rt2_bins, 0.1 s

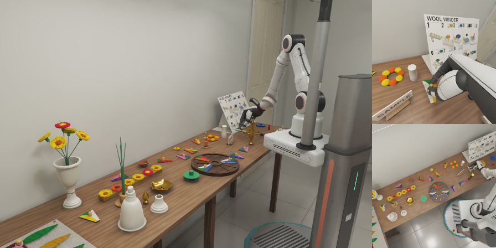R 620 -53 94, 17 41 -89, 93 -37 1, 2, tips 21 48 177, 23 79 179, 9 63 93, -14 60 83, -31 58 75. Base. Camera -822 1272 681, 82 -49 -29, -51 -86 1

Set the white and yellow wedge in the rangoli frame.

0 126 144 138 128 127 135 255 128 129 128 128 128 128 128 128 127 128 128 127 128 129 127 128 128 128
